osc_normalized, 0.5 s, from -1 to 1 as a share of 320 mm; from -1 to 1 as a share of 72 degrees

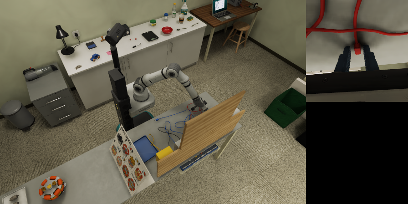R 523 -436 16, 58 -3 -82, 7 100 1, 25. Base. Camera -477 -1093 1481, 33 53 -78, 85 -53 -1

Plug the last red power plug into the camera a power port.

[0.000, 0.000, 0.000, -0.003, -0.003, 0.001, 1.00, 0.000, 0.000, 0.000]
